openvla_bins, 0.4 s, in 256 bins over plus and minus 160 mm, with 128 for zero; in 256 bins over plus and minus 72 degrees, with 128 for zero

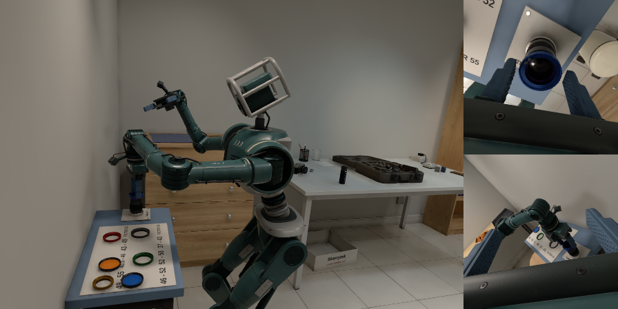R -327 -218 1359, -26 34 -90, -90 25 35, 110. L -361 142 1170, -6 97 23, -49 -23 84, 61. Base. Camera 524, 7 -97 -23

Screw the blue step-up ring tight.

128 128 128 128 128 128 255 128 128 128 133 51 110 142 128 128 128
